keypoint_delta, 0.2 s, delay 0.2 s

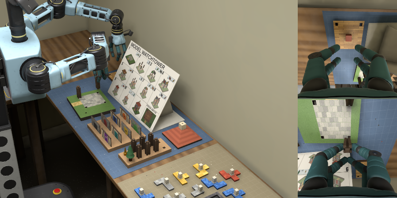R -243 1201 2059, 0 100 -1, -46 1 89, 12, tips 19 -13 131, 19 15 130, -19 6 128, -19 -6 128. L -162 1162 2227, 0 100 0, 52 0 -85, 34, tips 19 25 131, 19 -25 131, -19 -25 131, -19 25 131. Base. Camera 1305, 0 54 84, 100 0 0

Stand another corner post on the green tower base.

R496517506495500512505499491t500510496i500484493m500493497r500507497 L500500499503500497498500505t500500500i500500500m500500500r500500500 B500500500
